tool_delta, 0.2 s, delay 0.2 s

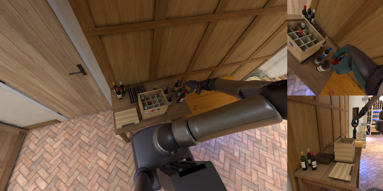R 343 647 467, -4 100 4, -55 -6 83, 15, tips 15 32 124, 25 61 125, 7 62 125, -10 43 56, -22 42 51. Base. Camera 991, 0 84 55, 100 0 0

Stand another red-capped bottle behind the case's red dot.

R569531440496505457485t503527488i497486495m499484492r500500500l500500500 B500500500
